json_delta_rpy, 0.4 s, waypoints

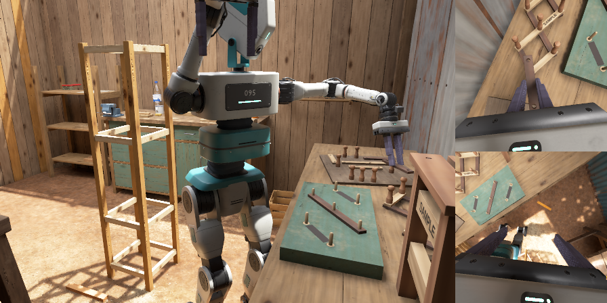R 405 -241 544, 0 0 -100, 0 -100 0, 128. L 431 508 131, 40 -15 -91, -36 -93 -1, 25. Base. Camera 1126 -659 515, -83 48 -27, 50 87 -1

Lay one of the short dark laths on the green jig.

{"right": {"position": {"x": 0.0, "y": -0.1, "z": 0.0}}, "left": {"position": {"x": 31.0, "y": -146.1, "z": -0.7}, "rotation": {"roll": -0.7, "pitch": 0.0, "yaw": 1.8}, "grip": 0.00}, "base": {"forward": -0.1, "left": 0.0, "turn_left": 0.0}}
